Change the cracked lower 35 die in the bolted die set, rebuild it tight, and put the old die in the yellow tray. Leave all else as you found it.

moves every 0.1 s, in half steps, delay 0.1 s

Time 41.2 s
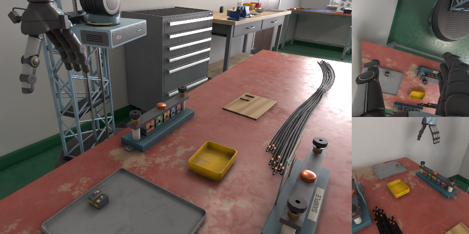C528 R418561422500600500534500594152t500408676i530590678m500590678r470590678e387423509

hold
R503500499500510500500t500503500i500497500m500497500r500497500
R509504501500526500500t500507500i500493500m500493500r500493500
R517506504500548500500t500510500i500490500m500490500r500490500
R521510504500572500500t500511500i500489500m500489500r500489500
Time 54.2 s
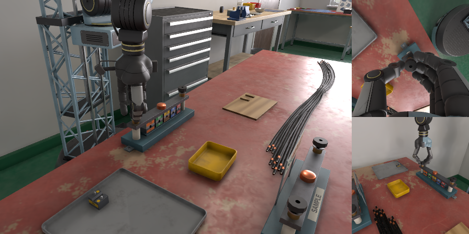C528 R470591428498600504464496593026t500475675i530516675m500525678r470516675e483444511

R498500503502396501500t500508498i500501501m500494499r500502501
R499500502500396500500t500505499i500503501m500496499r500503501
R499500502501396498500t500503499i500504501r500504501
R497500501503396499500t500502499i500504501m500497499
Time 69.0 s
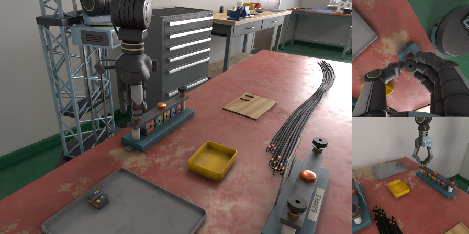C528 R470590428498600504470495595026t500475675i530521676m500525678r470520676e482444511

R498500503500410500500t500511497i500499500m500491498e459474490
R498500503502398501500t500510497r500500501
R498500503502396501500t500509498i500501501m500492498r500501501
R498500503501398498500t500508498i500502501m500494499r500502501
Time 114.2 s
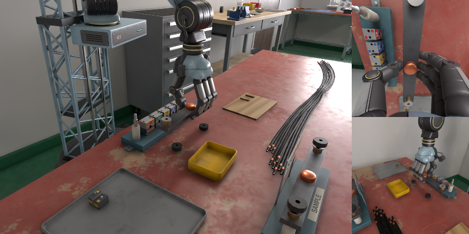C528 R514595443502600499581498442032t500472675i530527678m500526678r470527678e452440493

R548524479
R529516485
R514508493
R504500498
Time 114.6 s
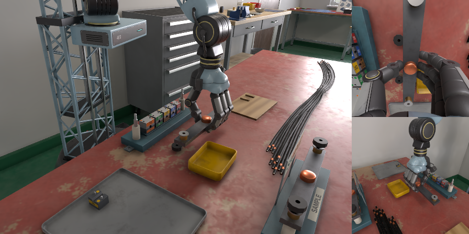C528 R525603438502600499581498442032t500472675i530527678m500526678r470527678e460450488

hold
hold
R500490500
hold
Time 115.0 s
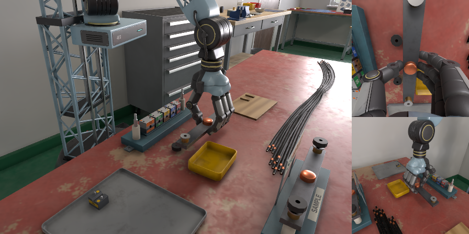C528 R525604437503600498581497442032t500472675i530527678m500526678r470527678e461451487

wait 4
R499490502
hold
hold
hold
R492492502500502500500
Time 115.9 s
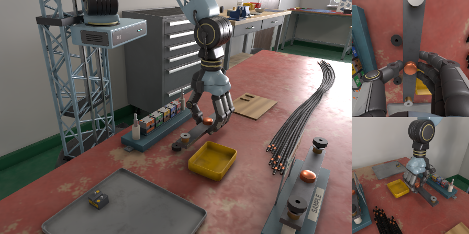C528 R525603437503600498581497442032t500472675i530527678m500526678r470527678e461451488

R483494503
R471498505
R460504507500502500500
R454510508
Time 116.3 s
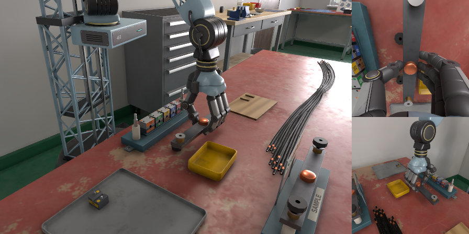C528 R521605438503600498580497441032t500472675i530527678m500526678r470527678e459450488

R457514508498502499500
R472516506
R486522503t500521492i500488496m500487496r500488496
R496520502t500507498i500496499m500496499r500496499
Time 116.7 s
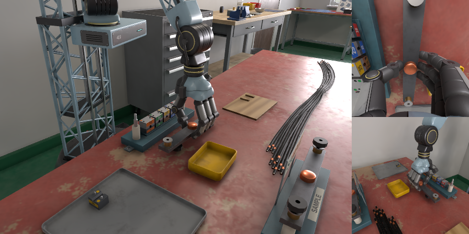C528 R513609439503600497580496440032t500471675i530527678m500526678r470527678e457449487

R499512502t500499500i500501500m500501500r500501500
R500500500
Ri500501500m500501500r500501500
Rt500500499i500501500m500501500r500501500
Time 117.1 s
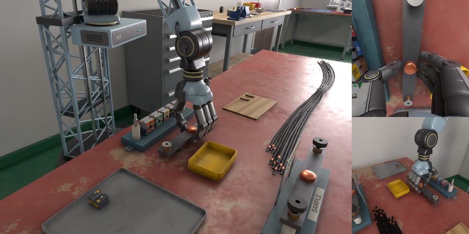C528 R513612439503600497580496440036t500469676i530528678m500528678r470528678e458451486

R499500502t500498500i500503500m500503500r500503500
Rt500494500i500507500m500507500r500507500
Rt500492500i500507500m500507500r500507500
Rt500494500
Rt500497500
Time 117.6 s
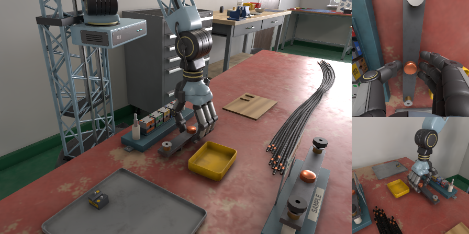C528 R513612439503600497580496440046t500465676i530533678m500533678r470533678e458451486

R502490501t500498500i500502500m500502500r500502500
R502472501t500495500i500505500m500505500r500505500
R500456500t500492500i500508500m500508500r500508500
R497454501t500491500i500509500m500509500r500509500
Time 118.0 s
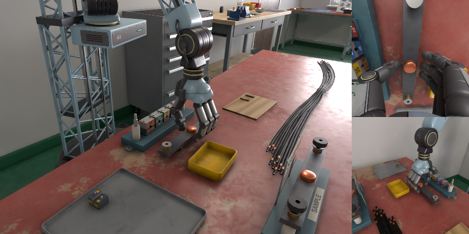C528 R513610439503600497580496440053t500461676i530537678m500537678r470537678e457449487

R498464499r500507500
R500484500
hold
hold
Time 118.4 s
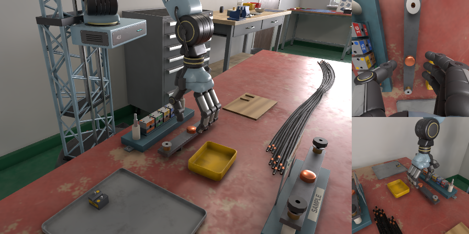C528 R513602439503600497580496440069t500453676i530545678m500545678r470545678e455445489

hold
Rt500497501i500505501m500503500r500505501
Rt500486504i500519501m500514502r500519501
Rt500470504i500553495m500529503r500553494
Rt500462500i500559489m500533501r500562486
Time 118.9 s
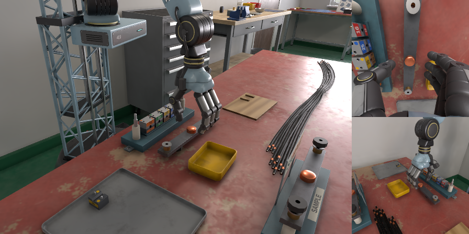C528 R513603439503600498580496440084t500445678i530556680m500553680r470557680e455445489

Rt500470498i500556480m500532497r500550484
Ri500532482r500527486
Rt500491498i500517487r500514491
Rt500494498i500508493r500510492
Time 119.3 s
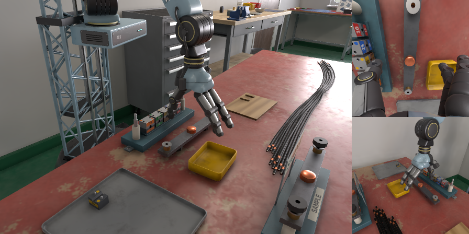C528 R513603439503600497580496440152t500412677i530619662m500589678r470615664e455445489

Rr500508494
R500492500500502500500t500501499m500496500
R499480502500506500500t500506499m500493500
R495460504500516500500t500509500m500490500e490476520
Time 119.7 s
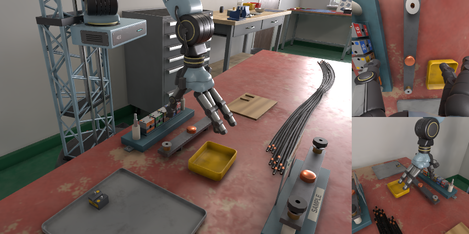C528 R513601439503600497579496439152t500410676i530625656m500588678r470625657e455445490

R491440506500532500500t500510500m500490500e489460536
R485434512500556500500t500510500m500489500e498452551
R478446519499580502500t500508500m500489500e512454558
R476464522499594502500t500507500m500489500e524464559
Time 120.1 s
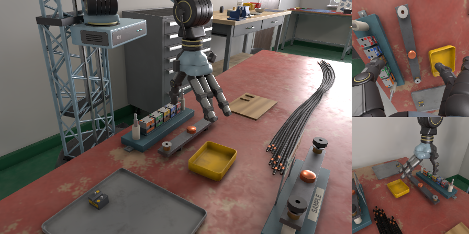C528 R510589441502600496555496416130t500422676i530625656m500575678r470625657e453437497

R474480521500600500500t500506500m500489500
R473492523500600500500t500507500m500489500
R473500523500600500500t500507499m500489500
R473506523500600500500t500508499m500488500
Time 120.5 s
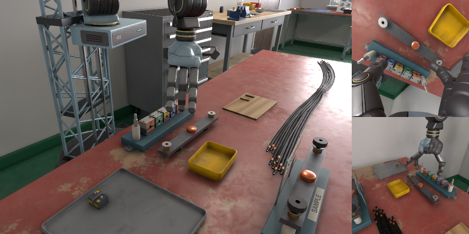C528 R504586446499600496482496402109t500429677i530625656m500561678r470625657e459430509

R473510523499598502500t500508499m500488500
R473512523499598502500t500509500m500488500
R473516523499602502500t500509500m500488500e534504525
R471518522499604502500t500510500m500495500
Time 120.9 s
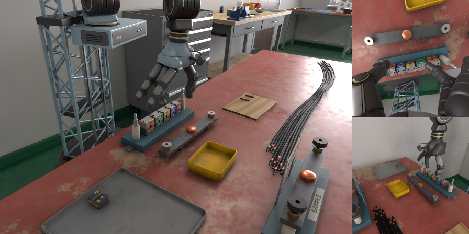C528 R498588451497600497419496442087t500438676i530625656m500548678r470625657e467429517

R471522522500604500500t500510500m500495500
R473524523500602500500t500509500m500496500
R471526522499598502500t500509500
R475524520499588502500t500510500
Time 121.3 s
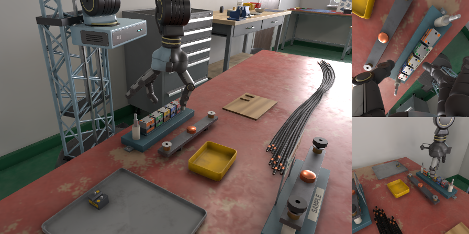C528 R492593456496600501402496517070t500448676i530625656m500541678r470625657e474431521

R482518512499564502500t500504500i500499501m500493499
R487512508500540500500t500513498i500494505m500478495r500497503
R495506504500518500500t500502500i500500501m500501500r500499500
Rm500505501
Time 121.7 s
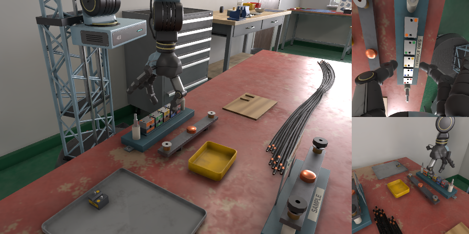C528 R489597458496600502418496558048t500457675i530622659m500529676r470624658e479434523

Rt500500501m500512502r500502498
hold
hold
hold
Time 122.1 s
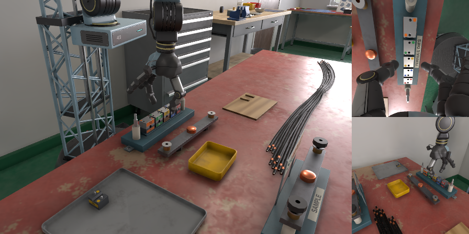C528 R489597458496600502418495557057t500458676i530624657m500539678r470625656e480434523

hold
R503512499
R503524499t500502500m500499500
R503538499t500506500m500495500e506520473
R500546500t500509500m500492500e507524467
R500542500t500511500m500489500e509524472
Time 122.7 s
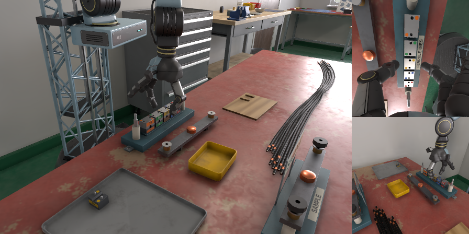C528 R489601458496600503418495557055t500460676i530624657m500538678r470625656e481437520

R500532500t500512500m500488500e506518480
R500516500t500504500m500497500e502510489
Rt500509497i500498502m500488496r500497503e499502497
Rt500510497i500494505m500486496r500493506
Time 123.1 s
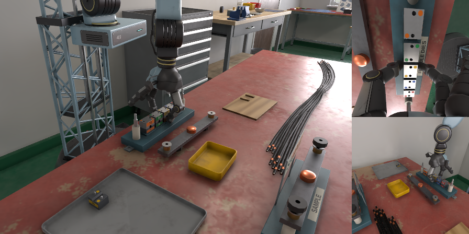C528 R489609458496600502418495557032t500471676i530624657m500526678r470625656e483441516

Rt500506498i500493506m500492498r500493506
Ri500494505m500496499r500496503
Rt500505499i500496503m500495499r500497502
Rt500507498i500497502m500493498r500497502
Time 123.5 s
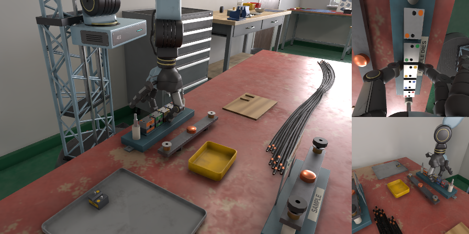C528 R489608458496600502418495557026t500473675i530618662m500523677r470619662e482441516

Rm500491498r500497503
R499492502t500508498i500498501m500490497r500497502
R499478502t500509498i500498501m500489497r500497502
R500456500t500510497i500498502m500487496r500499500
